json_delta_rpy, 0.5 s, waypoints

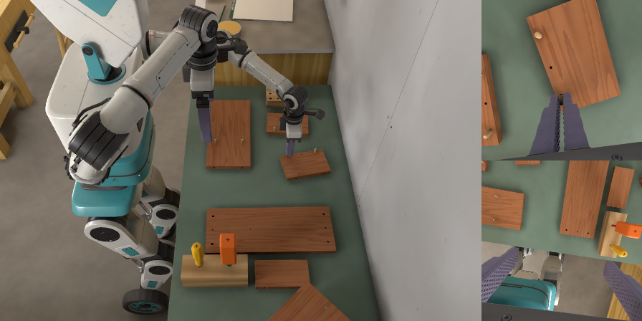R 342 -148 457, 0 0 -100, 0 -100 0, 128. L 596 74 51, 1 0 -100, -1 -100 0, 6. Base. Camera 420 -864 1180, 0 62 -78, 100 -1 -1

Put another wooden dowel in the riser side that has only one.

{"right": {"position": {"x": -0.1, "y": 0.1, "z": 0.0}}, "left": {"position": {"x": 0.0, "y": 0.1, "z": -11.5}, "rotation": {"roll": 0.0, "pitch": -0.1, "yaw": 0.0}, "grip": 0.00}}
